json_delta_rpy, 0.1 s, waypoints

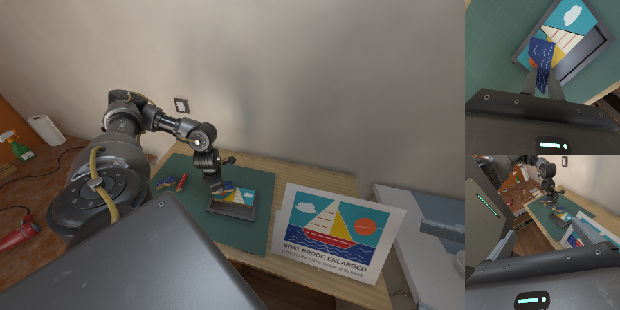R 324 -60 1398, -9 91 -41, 100 9 0, 110. L 376 422 1038, 22 1 -97, -46 -88 -11, 22. Base. Camera 108 61 1631, 51 54 -67, 73 -69 0

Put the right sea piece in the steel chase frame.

{"right": {"position": {"x": 0.1, "y": 0.2, "z": 0.1}}, "left": {"position": {"x": 1.9, "y": -62.5, "z": -7.5}, "rotation": {"roll": -7.7, "pitch": -2.3, "yaw": -19.2}, "grip": 0.00}, "base": {"forward": 0.2, "left": 0.0, "turn_left": 0.0}}
